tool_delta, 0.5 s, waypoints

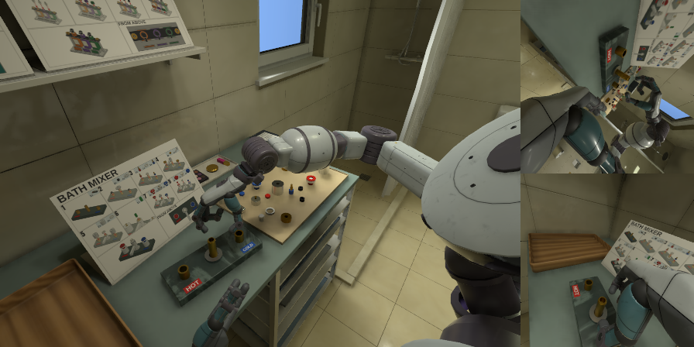R -130 572 554, -4 95 -30, -100 -4 1, 38, tips 22 18 143, 22 98 145, 8 55 91. L -60 532 333, 51 -53 68, 4 -78 -63, 119, tips 21 14 152, 30 -130 154, 6 -130 154. Base. Camera 1504, -1 56 83, 100 1 0

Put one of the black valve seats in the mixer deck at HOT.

R373355473503485497501t500500501i500500500m501499501 L500499501500500500500t500500500 B500500500
